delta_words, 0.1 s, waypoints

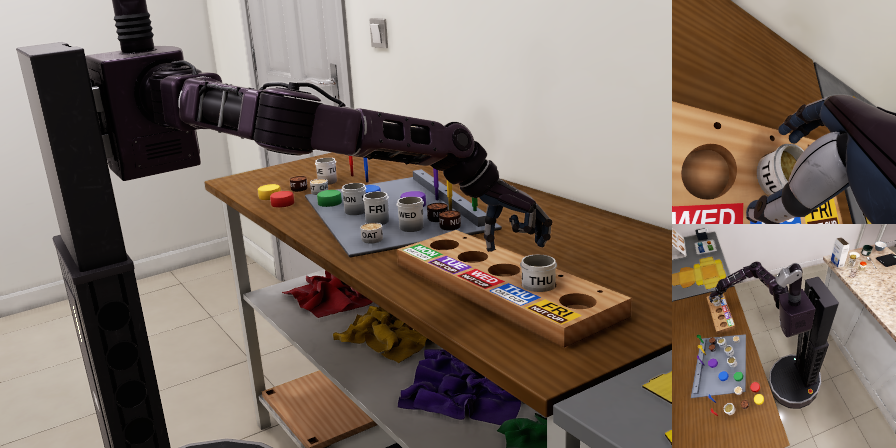R 252 453 1097, 4 100 -3, 100 -4 1, 67, tips 13 -1 104, 20 79 105, 5 79 105, -8 34 54, -18 34 47. Base. Camera 549, -3 34 94, 100 9 0

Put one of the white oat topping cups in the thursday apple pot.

R left 36 up 2 away 46 ccw 7 tipleft 1 open 1t500500500i500501500m500500500r500500500l500500500
